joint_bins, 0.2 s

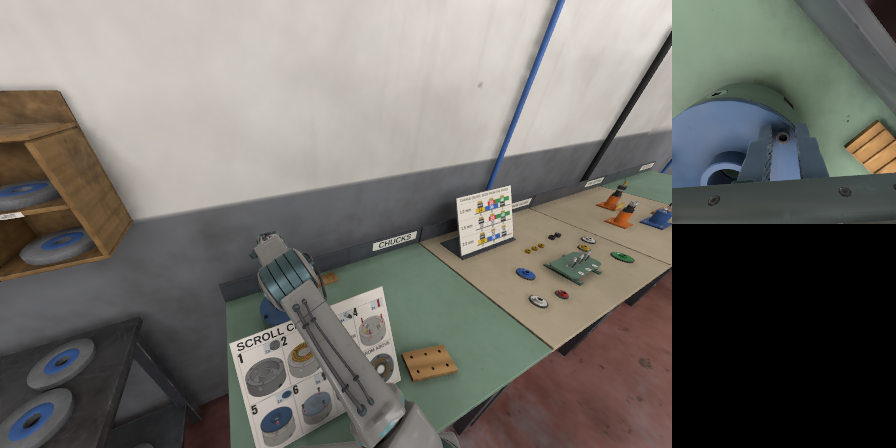R joints -40 61 -23 61 22 62 129, 642 324 90, 0 0 -100, 93 -36 0, 21. Torso joints 600. Base. Camera 13 144 773, 85 -6 -53, -7 -100 0

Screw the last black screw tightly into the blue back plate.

136 125 145 129 111 125 51 48 128 128 128 128
